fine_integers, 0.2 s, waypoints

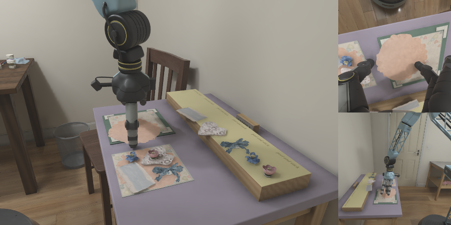R 671 8 36, -1 12 -99, -1 99 12, 110, tips 0 -67 176, 30 125 157, 0 66 178, -30 123 158. Base. Camera 708 -638 373, 10 90 -42, 99 -10 1
67122,772,3555,113,-31266,-1951,10990,0,-6740,17617,3035,12489,15675,0,6580,17807,-3034,12332,15830,0,0,0

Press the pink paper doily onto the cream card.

67136,780,3582,115,-31274,-1948,10978,0,-6783,17610,3034,12513,15640,0,6517,17778,-3034,12455,15692,-2,0,-1
